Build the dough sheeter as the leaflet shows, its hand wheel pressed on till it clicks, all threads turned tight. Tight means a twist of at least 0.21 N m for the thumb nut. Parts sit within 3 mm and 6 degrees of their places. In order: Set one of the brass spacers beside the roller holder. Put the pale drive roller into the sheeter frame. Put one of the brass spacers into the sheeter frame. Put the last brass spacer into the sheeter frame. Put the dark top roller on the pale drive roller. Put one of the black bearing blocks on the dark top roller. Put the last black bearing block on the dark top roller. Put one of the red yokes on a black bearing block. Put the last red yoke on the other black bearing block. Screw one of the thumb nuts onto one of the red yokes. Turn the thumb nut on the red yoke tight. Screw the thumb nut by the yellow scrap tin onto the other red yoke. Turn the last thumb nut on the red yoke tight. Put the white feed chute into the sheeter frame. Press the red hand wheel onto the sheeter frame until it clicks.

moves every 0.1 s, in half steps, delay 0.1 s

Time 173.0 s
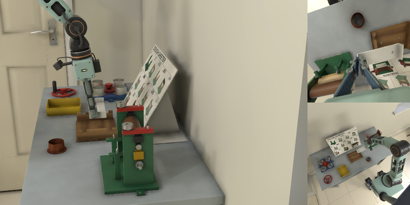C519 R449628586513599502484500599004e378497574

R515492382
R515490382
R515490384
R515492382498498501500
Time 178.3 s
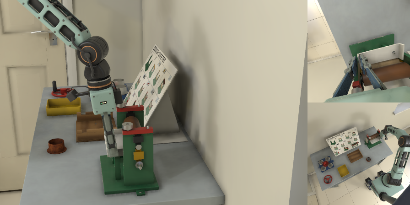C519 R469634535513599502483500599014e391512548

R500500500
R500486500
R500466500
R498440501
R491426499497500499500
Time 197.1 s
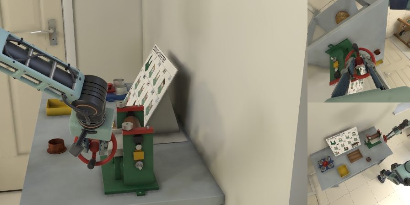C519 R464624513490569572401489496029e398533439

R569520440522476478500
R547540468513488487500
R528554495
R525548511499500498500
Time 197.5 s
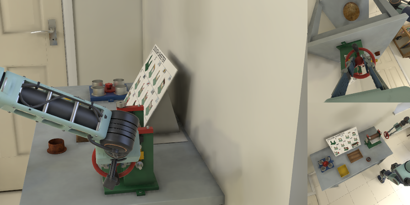C519 R475632505488562578401500484029e405551436

R530534515
R537528516
R538526515
R538524515
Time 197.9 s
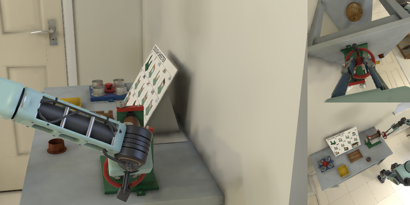C519 R482639508488562577401500484029e412558441

R538524515
R531520513
R524516509
R516508503
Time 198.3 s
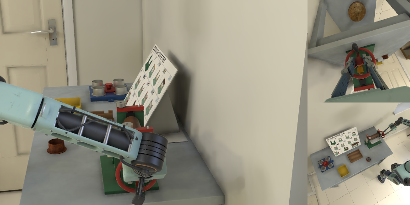C519 R489644511488562577401500484029e418565447

hold
R500498500
R500498500
hold
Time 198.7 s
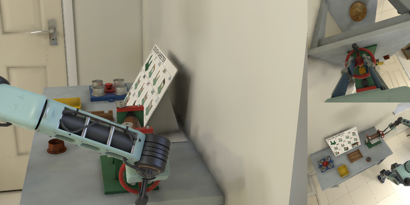C519 R490644511488562577401501484029e418565447

R500500500
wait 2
R499496511503500501500
R500494521503498501500
R500494525
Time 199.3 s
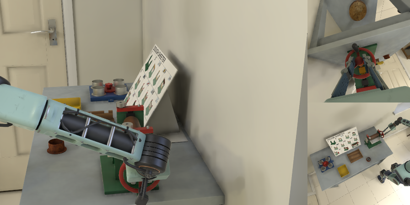C519 R490644513487561578401500484029e419566448

R500496525502498499500
R498496520
R497498518
R499498515
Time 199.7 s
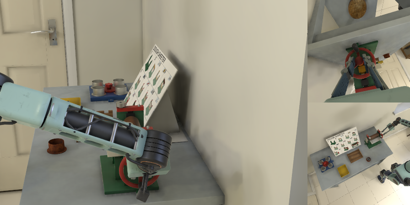C519 R490643518487561578401501483029e420565449

R497498516
R497498516
R496498514
R496498514
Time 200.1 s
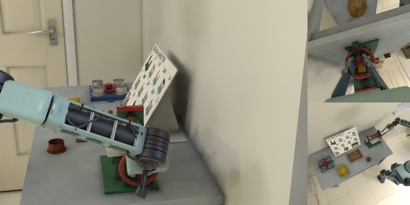C519 R489643521487561578401501483029e420564450

R496498514
R497498516
R495498518
hold
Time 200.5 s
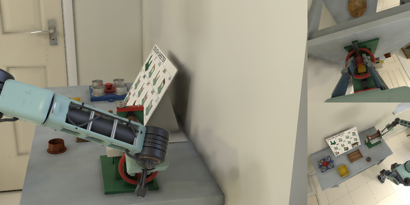C519 R489643522487561578401501483029e420564450

hold
R497498509
R499498503
R501498496
R501498489
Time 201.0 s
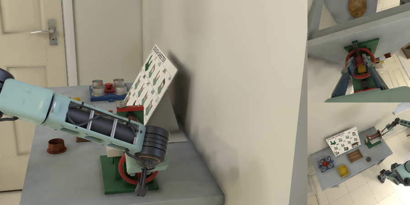C519 R489643522487561578401501483029e420564450

hold
hold
hold
R501498491500500500518
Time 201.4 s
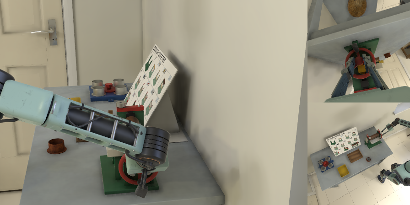C519 R489643522487561578401500483029e420564450

hold
hold
hold
hold
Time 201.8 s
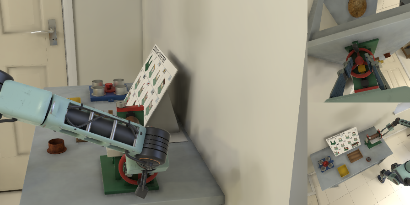C519 R489643520487561578401500483047e420564449

hold
R500494494
R503482482
R505464469
R505450463
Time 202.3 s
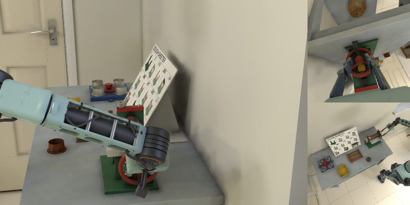C519 R490640518487561578401500483047e419563448

R505434463499500498500
R506422467
R505428471
R504450480
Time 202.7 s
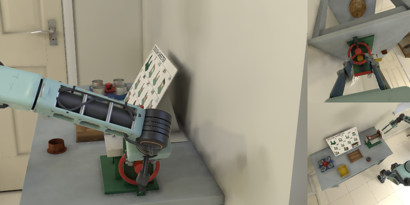C519 R491625510488561578401502484047e416555447

R501474491501500502500
R501488497
hold
R500500500
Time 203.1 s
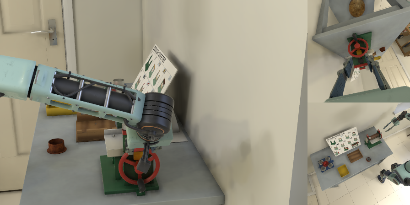C519 R491620508488561578401501484047e416553447

hold
hold
hold
hold
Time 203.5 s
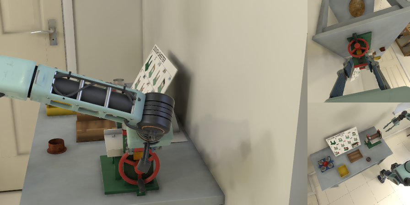C519 R491620508487561578401501483047e416553447

hold
hold
hold
hold
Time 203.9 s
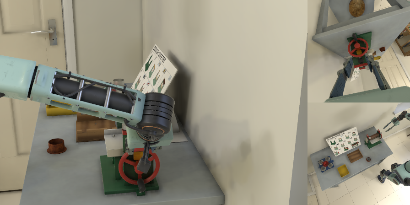C519 R491620508487561578401501483047e416553447

done
